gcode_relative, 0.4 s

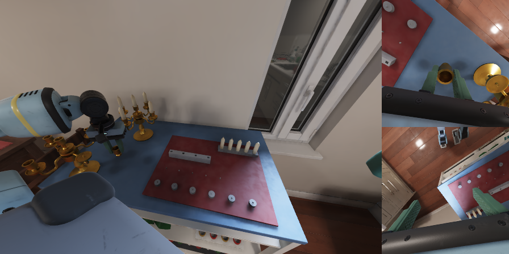R 334 -147 480, 0 0 -100, 0 100 0, 110. L 329 492 201, 0 2 -100, -66 75 2, 29. Base. Head 30 36. Camera 165 44 587, 70 40 -59, 50 -87 0

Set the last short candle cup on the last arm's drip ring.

T2 G91 G1 X-40.0 Y68.3 Z20.0 A0.3 B-0.3 C14.8 S0.1
